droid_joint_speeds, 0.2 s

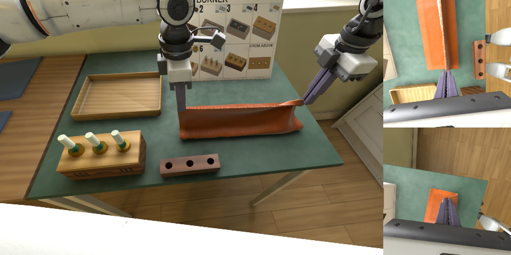R joints 90 45 -87 76 -90 94 -72, 547 -312 908, -1 0 -100, -97 -22 1, 4. L joints 96 23 -94 91 96 -89 -9, 472 73 915, -1 0 -100, -97 -22 1, 2. Torso joints 324. Base. Head 6 55. Camera 141 8 1282, 57 6 -82, 11 -99 0

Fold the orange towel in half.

[-0.16, -0.44, -0.05, -0.78, -0.10, -0.21, -0.34, 1.00, -0.23, -0.20, -0.06, -0.73, -0.16, 0.12, -0.53, 1.00, 0.000, 0.000, 0.000, 0.00, 0.00, 0.00]
